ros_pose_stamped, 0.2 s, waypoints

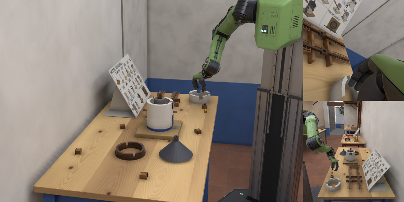R 50 -439 915, -34 -12 -93, -16 -97 18, 32, tips 15 23 124, 24 71 125, 6 71 125, -10 40 66. Base. Camera 1884 894 1643, -69 -65 -34, -68 73 0
pose: {position: {x: 0.0500, y: -0.4392, z: 0.9149}, orientation: {x: 0.978, y: -0.097, z: -0.167, w: 0.075}}
gripper: {position: 0.0325}
thumb: {thumb_x: 0.0151, thumb_y: 0.0232, thumb_z: 0.1242}
index: {index_x: 0.0235, index_y: 0.0706, index_z: 0.1254}
middle: {middle_x: 0.0065, middle_y: 0.0707, middle_z: 0.1255}
ring: {ring_x: -0.0100, ring_y: 0.0401, ring_z: 0.0661}
base: {forward: 0.0000, left: 0.0000, turn_left: 0.000}

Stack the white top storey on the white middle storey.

pose: {position: {x: 0.0064, y: -0.4440, z: 0.8976}, orientation: {x: 0.967, y: -0.132, z: -0.202, w: 0.080}}
gripper: {position: 0.0326}
thumb: {thumb_x: 0.0149, thumb_y: 0.0226, thumb_z: 0.1245}
index: {index_x: 0.0236, index_y: 0.0713, index_z: 0.1254}
middle: {middle_x: 0.0060, middle_y: 0.0702, middle_z: 0.1254}
ring: {ring_x: -0.0100, ring_y: 0.0402, ring_z: 0.0667}
base: {forward: -0.0001, left: 0.0000, turn_left: 0.000}
